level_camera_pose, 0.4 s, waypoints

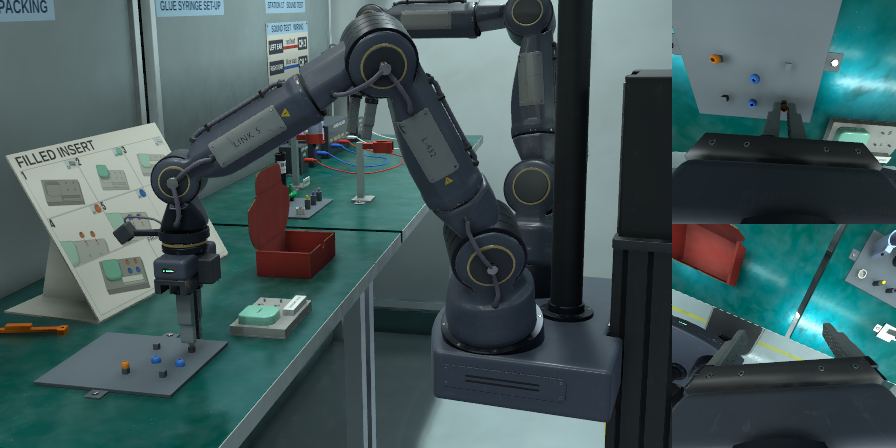R 41 244 1856, -17 98 -4, -23 0 97, 110. L -218 435 1186, 0 100 0, 26 0 97, 10. Base. Camera 1321, -1 23 97, 100 3 0
R510561714483598496477500597110 L446609547500600500526500597010 B500500500

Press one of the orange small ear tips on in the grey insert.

L452602558500600500526500597007
